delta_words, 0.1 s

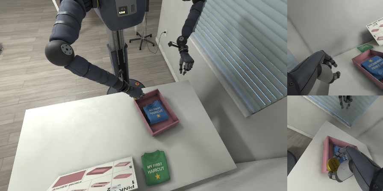R -14 789 490, 3 100 7, 100 -3 6, 43, tips 15 16 124, 24 75 125, 6 74 125, -10 43 56, -22 42 51. L 302 665 612, -6 84 -54, -32 50 81, 7, tips 15 -31 124, 15 -62 125, 6 -43 74, -10 -40 66, -21 -39 60. Base. Camera 1677, 4 85 53, 100 -5 0

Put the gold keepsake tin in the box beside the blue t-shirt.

R right 40 up 1 away 3 ccw 7 close 15t501516498i499492499m500493498r500500500l501499500 L right 0 close 1t500500500i499500500m500500500l501500500 B500500500
